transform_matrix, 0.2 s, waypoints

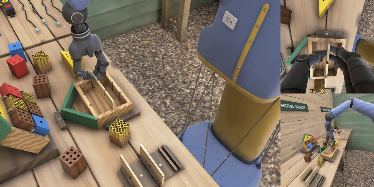R 614 -243 102, -8 2 -100, -100 3 9, 0, tips 0 -9 176, 15 13 177, -15 13 177. Camera 899 483 797, -39 -57 -72, -83 56 1
matrix: -0.035 -0.996 -0.085 0.614 -0.999 0.033 0.024 -0.243 -0.021 0.086 -0.996 0.102; gripper: 0.000; thumb: 0.000 -0.009 0.176; index: 0.015 0.013 0.177; middle: -0.015 0.013 0.177

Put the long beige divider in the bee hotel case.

matrix: -0.035 -0.996 -0.084 0.614 -0.999 0.033 0.025 -0.243 -0.022 0.085 -0.996 0.079; thumb: 0.000 0.014 0.163; index: 0.015 -0.006 0.169; middle: -0.015 -0.006 0.169
